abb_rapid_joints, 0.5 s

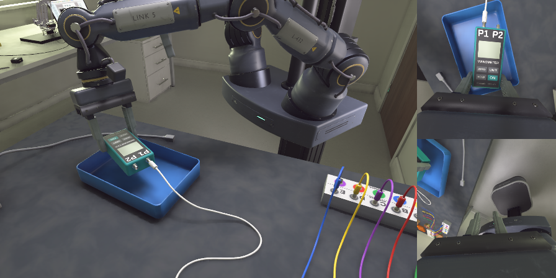R joints -19 22 -1 92 3 73 41, 424 -71 184, -13 35 -93, -40 -87 -27, 28. L joints -19 67 -4 36 -29 90 119, 641 100 75, -3 26 -97, 99 13 1, 59. Torso joints 421. Camera 733 599 399, -45 -69 -57, -84 54 0
T_ROB_R: MoveAbsJ [-18.7,21.7,-1.0,92.1,3.0,73.2,40.7], vmax, fine, tool0;
T_ROB_R: g_MoveTo 28.5;
T_ROB_L: MoveAbsJ [-19.1,67.1,-3.6,36.4,-29.3,89.6,118.6], vmax, fine, tool0;
T_ROB_L: g_MoveTo 59.4;
Set_torso [421.2];

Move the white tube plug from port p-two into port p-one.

T_ROB_R: MoveAbsJ [-18.8,21.8,-0.9,92.0,3.0,73.1,40.8], vmax, fine, tool0;
T_ROB_L: MoveAbsJ [-18.8,67.4,-3.8,36.9,-29.4,88.9,118.7], vmax, fine, tool0;
T_ROB_L: g_MoveTo 47.0;
